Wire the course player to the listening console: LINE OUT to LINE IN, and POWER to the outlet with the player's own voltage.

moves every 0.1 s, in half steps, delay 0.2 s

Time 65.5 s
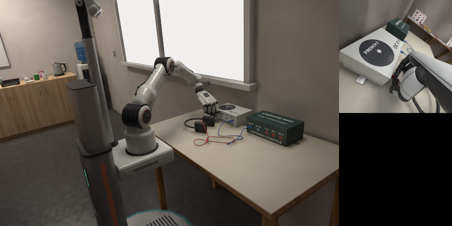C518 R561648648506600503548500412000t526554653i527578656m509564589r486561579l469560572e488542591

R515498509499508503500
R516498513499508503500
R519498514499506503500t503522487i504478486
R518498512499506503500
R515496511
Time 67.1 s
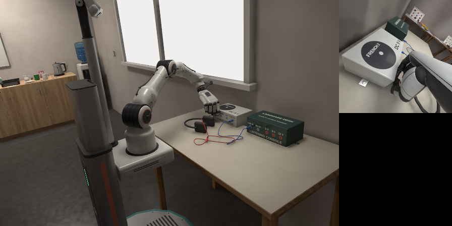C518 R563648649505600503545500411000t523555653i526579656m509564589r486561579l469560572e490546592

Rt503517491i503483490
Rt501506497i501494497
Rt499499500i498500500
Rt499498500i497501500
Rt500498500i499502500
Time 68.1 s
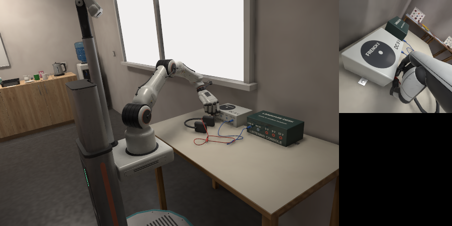C518 R562647648505600502545500411009t524545654i525588656m509563595r486560582l468558574e489546592

R484442472502520504500m499500507r500496506l501498507
R478446459502532504500m500500503r500498505l501499506
R475452452504538505500m500501503l501499506
R472458449502540506500r500500503
R474464448502538506500r500501502
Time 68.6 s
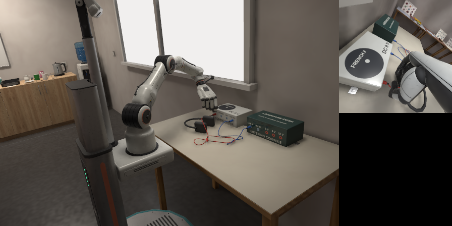C518 R557634640503600505521504402011t524544654i525590657m509562604r486556591l470555584e489537586

R473472446503538507500m500500501r500501502
R476474443501538508500
R476476443501538506500
R476480445502540506500
R476484445503540507500
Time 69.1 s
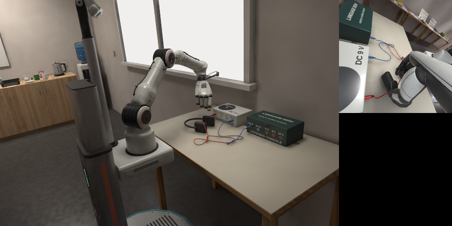C518 R550627628501600507490507401011t524544654i525590657m509562605r486557593l470555585e489528578

R478486444501538508500
R480490443501538508500
R481492445503538507500
R483494444502538506500
R483496446502540506500
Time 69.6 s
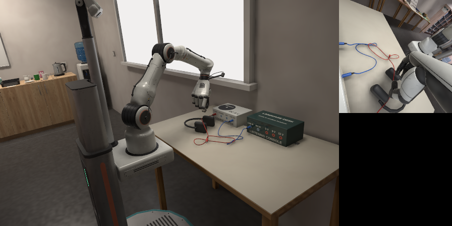C518 R544624614499599510455509411011t524544654i525590657m509562605r486557593l470555585e489521568

R484500448503538507500
R486502447503538507500
R489506448502538506500
R490508452502538506500
R491510454503538507500
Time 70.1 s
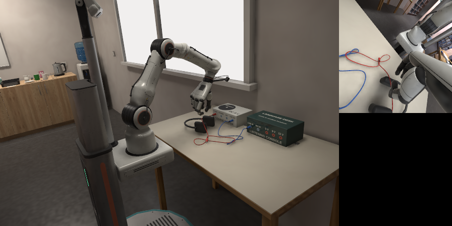C518 R540625600499599513426508434011t524544654i525590657m509562605r486557593l470555585e489515558

R493512453504536505500
R496514454504538505500
R495516457504538505500
R497520458504538505500
R499524461504536505500
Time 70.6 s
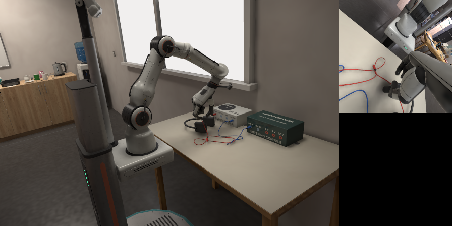C518 R539629588501599517405506468011t524544654i525590657m509562605r486557593l470555585e490512549

R501528462504536505500
R502532464504538505500
R504536468504538505500
R505542472504536505500
R505546476503534503500
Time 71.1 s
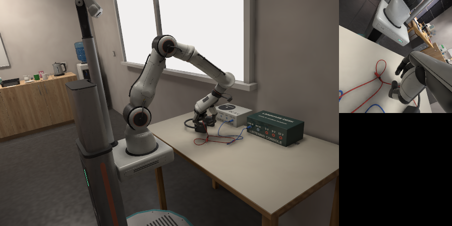C518 R539637580502598519400502500011t524544654i525590657m509562605r486557593l470555585e493512542

R504550483503526501500
R504548489503516501500
R502530495
hold
hold
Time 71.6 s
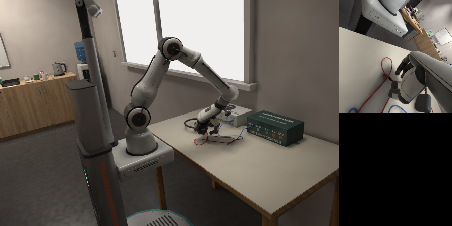C518 R541649576504598520402499521011t524544654i525590657m509562605r486557593l470555585e499516540

hold
hold
R497498499
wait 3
R494502492502500499500
R490508482506500498500
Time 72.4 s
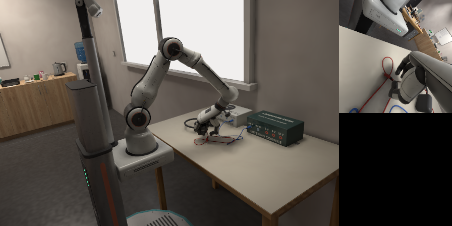C518 R541649576504598521402500520011t524544654i525590657m509562605r486557593l470555585e498515540

R489518479510500498500
R488528481513500499500
R492528486510500498500
R497522493
R499510498
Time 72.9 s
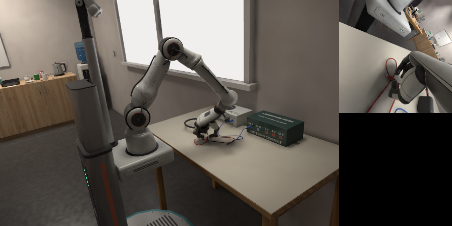C518 R538654573505596528402500520011t524544654i525590657m509562605r486557593l470555585e500516537

hold
hold
hold
R498502501t501504501i501495500
hold
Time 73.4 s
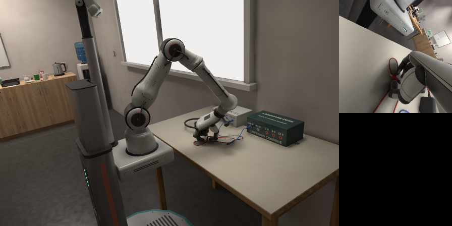C518 R538656572506596529402500520011t524544654i525590657m509562605r486557593l470555585e501516537

R500502500t500504500i500495500
R500500500t500503500i500495500
Rt500503500i501495500
Rt500503500i501495500
Rt500504500i500495500
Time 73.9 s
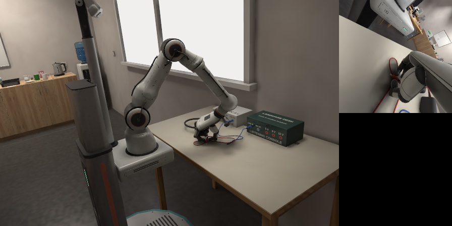C518 R538656573506596529402500520003t524548655i526583657m509562605r486557593l470555585e501516537

Rt500504500i500495500
Rt501509496i501491496m500500498r500501499l500500498
Rt503519490i504482489m500500495r500500496l501500496
Rt504526485i505475484
Rt503522489i504480488m500500495r500500496l501501496
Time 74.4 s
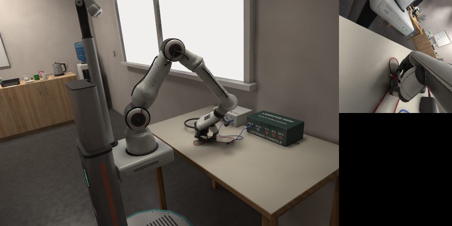C518 R538656573506596529402500520000t524551655i526579657m509561604r486557593l470555584e501516537

Rt503517492i503484491m500500496r499500496l501501496
Rt503512495i502488494m500500496r499500496
Rt503511495i500489494m500500496r500501496l500501497
Rm500500496r500501496l500501497
Rm500500496r500501496l500501497
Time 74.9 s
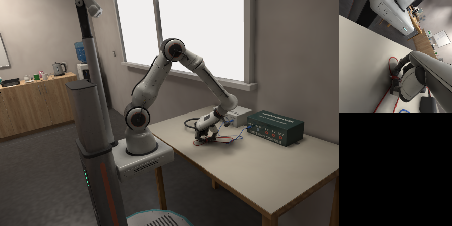C518 R538657573506596529402500520000t523552654i529578656m509562596r486557586l470556578e501516537

Rm500500496r500501496l500501497
Rm500501497
R501484497500498500500m500502498r499502498l500501498
R504462494500494500500
R513446490499486498500t503513494i501487493m500501499r499502499l500501499
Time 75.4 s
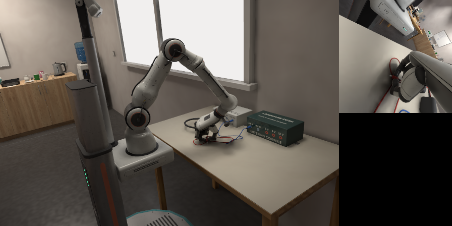C518 R539656573506596529402500520000t523552654i527578656m509563590r486559580l469558573e500516537

R520446487496474495500r500502499
R519462488496474495500t504516493i503485492
Rt504518491i504483490
R502498499498496501500t504521489i504481488
Rt504520490i504482489
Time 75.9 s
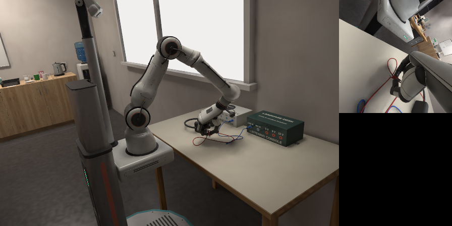C518 R542645570504596528400503504000t523552654i526578656m509564589r486561579l469559572e497513537

Rt504515493i503485492m500501498r499501499l500501499
R497498499t503511495i502489494
R506488493499490498500m500500499l501500500
R520474485498476494500t503512495m500500501
R531466480496466495500t503513494i502487493l501499501
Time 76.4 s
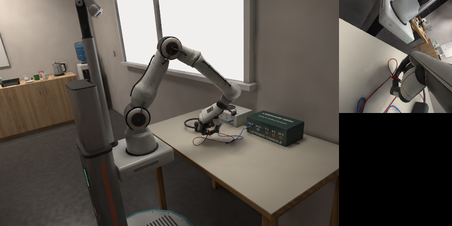C518 R543645570503596528400503500000t523551654i526578656m509565587r485562578l468560571e497514537

R534468477493462494500t504516493i503485492m500500501r500500501
R535474476493462494500t504519491i504483490
R535476476495462493500t504521490i504481489
R537480474493462494500t505523488i505479487
R537482474493462494500t505525486i505477485
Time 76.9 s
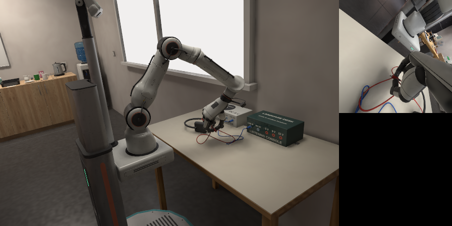C518 R551637564500597525405508470000t523552654i526578656m509564588r485561579l468559572e498515539

R537484474493462494500
R537486474494462492500
R537486474494464492500
R536488472493464494500
R536490472493462494500
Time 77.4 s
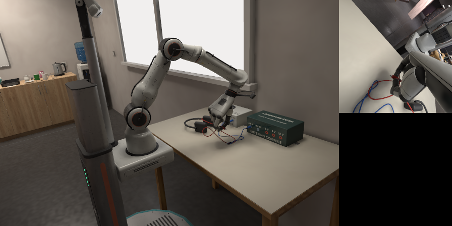C518 R562633556497598520424511436000t522552654i526578656m509564588r485561579l468559572e499516541

R536492472494462492500
R528494479495472493500
hold
hold
R497498499499500498500t505520490i504480488r500500499
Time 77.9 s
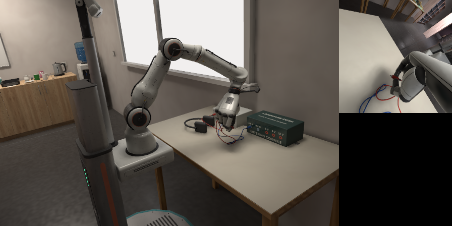C518 R569631550496599516444511418000t522553654i526578656m509564588r485561579l468559572e499516541

Rt505516493i503484491m500501498r500501497l500501498
Rt504512495i502488494
Rt503511495i502489494m500500499r500501499l501500500
Rm500499501r500500501
hold
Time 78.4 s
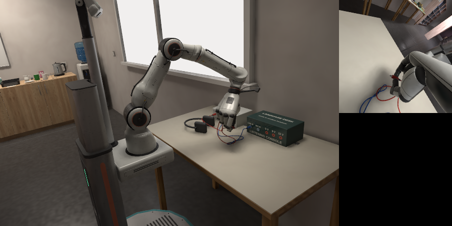C518 R569631550496599515444511418000t523552654i526578657m509565587r486562578l468560570e499516541

R504498494499494498500
R519498483498480496500
R530496474496468495500
R533498471495462493500t504514494i503486493m500500501r500500501l501500501
R534498472495462493500t504517492i503484491
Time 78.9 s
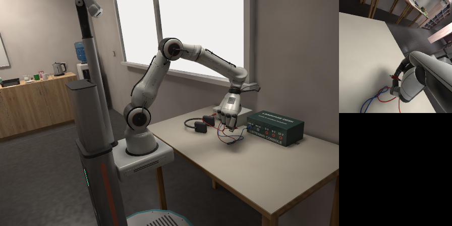C518 R573631547496599513456510411000t523552654i526578656m509564588r486562578l469560571e498515541

R534500472494464492500t504520490i503482489
R534502472494462492500t505522489i504480487
R529504472494462492500t505524487i504477485
R530504474494464492500t505525487i504476485
R530506474494462492500
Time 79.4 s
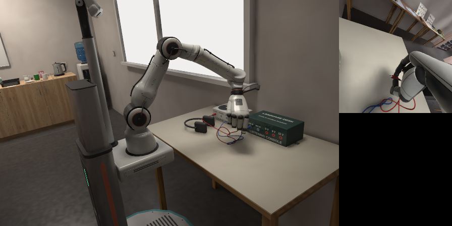C518 R583632539498600508491508401000t523552654i526578656m509564589r486562580l469560572e496514540

R531510476494462492500
R529512477494462492500
R530516478496462491500
R530518483496464491500
R530522489497468493500
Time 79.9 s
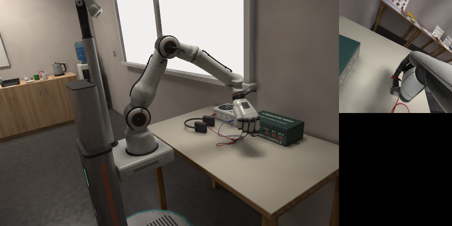C518 R592636533501600504527503404000t522552654i526578656m509564589r486562580l469560572e494512538

R529528496498478494500
R524526501498488494500
R514514503498494496500
hold
Rt506524487i505477485
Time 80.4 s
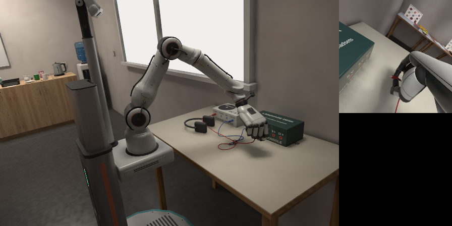C518 R599642532504600502544500410000t522552654i526578656m509564589r486562580l469560572e498514537

Rt506520490i504481488m500500499r499500498l500500499
Rt505516493i503485491m500501497r499501497l500501498
Rt504511495i502489494m500501498
R497498499m500500501r500500499l501500500
Rr500500501l501499501
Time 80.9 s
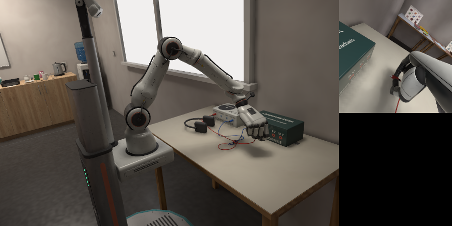C518 R599642532504600502544500410000t523552654i526578656m509565586r485562577l468561570e498514537

hold
hold
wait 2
R511504506501500497500
R526512515503498497500
R540520527504496494500
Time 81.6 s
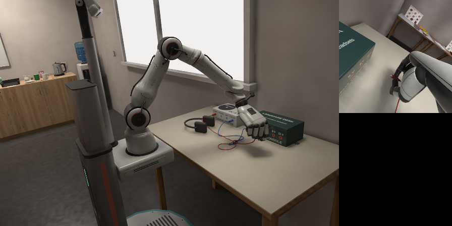C518 R600642532505600502544500410000t524551654i526578657m509565588r486562578l468560571e498515538

R548522532505496491500t503514494i503487493m500499501r500499501l501500501
R554522534506496489500t503516493i503485492
R554518534507494486500t503519491i503483490
R545510529506496489500t503521490i503481488
R535504522t505523488i504478486
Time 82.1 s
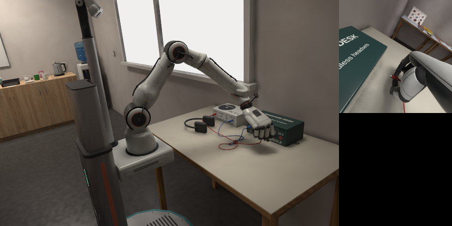C518 R614649541512599507548501412000t523552654i527578657m509564589r486561580l469560572e506522541

R523500514t505525487i503476484
R515498511
R512496508501502497500t505523488i504478486r500500499
R510498509500504500500t505519491i503481489m500501498r500501498l500500499
Rt504514493i502485491m500501497r500501497l500501498
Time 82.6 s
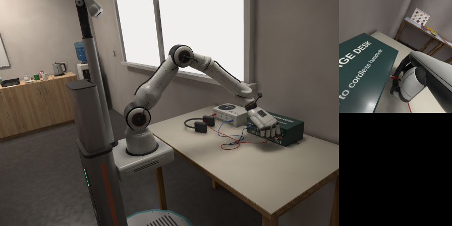C518 R621649545515599508548500412000t522552654i527578656m509564589r486561579l469560572e510525543

Rt504511495i501488493m500501498r499501498l500501499
Rt504514494i502486492m500500501r499500500l501500501
Rt504512495i502489494
Rr500500501
R500496500
